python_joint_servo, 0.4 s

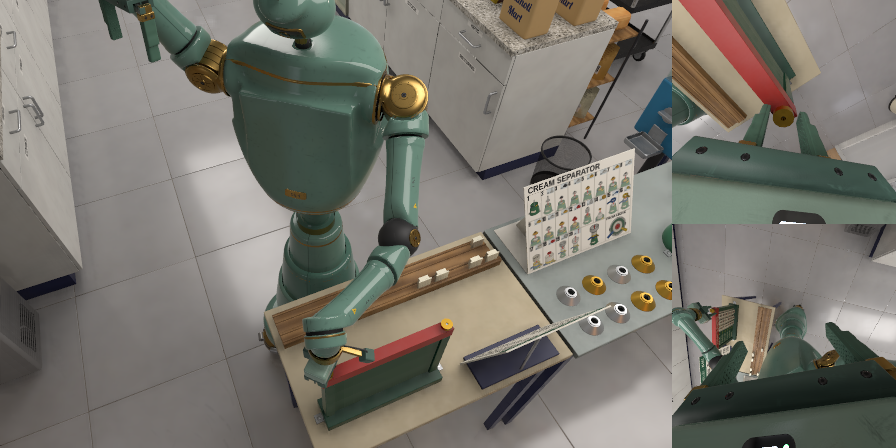R joints 170 33 -117 82 -100 153 -173, 284 -221 860, 15 -1 -99, -42 -91 -5, 110. L joints 55 14 -35 59 81 -127 148, 564 215 300, 0 1 -100, 99 -14 0, 38. Torso joints 551. Base. Camera 944 350 1364, -58 -17 -79, -28 96 0
right.servo_j([2.968, 0.583, -2.044, 1.439, -1.752, 2.671, -3.011])
right.gripper.move(0.110)
left.servo_j([0.964, 0.242, -0.613, 1.023, 1.417, -2.219, 2.590])
left.gripper.move(0.038)
torso.move(0.551)
base.move(0.000, 0.000, 0.000)

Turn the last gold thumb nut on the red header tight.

left.servo_j([0.972, 0.254, -0.640, 1.021, 1.437, -2.203, 2.079])
left.gripper.move(0.015)
